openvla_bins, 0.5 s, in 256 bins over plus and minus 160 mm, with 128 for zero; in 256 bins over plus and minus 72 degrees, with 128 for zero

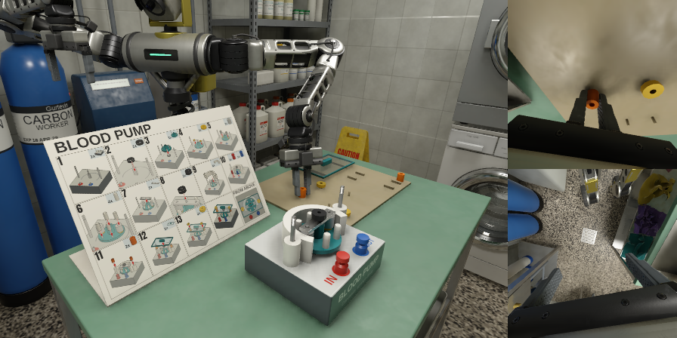R -507 -256 890, -1 92 40, 96 13 -26, 110. L 137 62 899, 6 99 14, 96 -10 25, 19. Base. Camera 440, 1 -92 -40

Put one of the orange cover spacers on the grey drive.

128 128 128 128 128 128 255 121 114 82 128 128 128 0 128 128 128
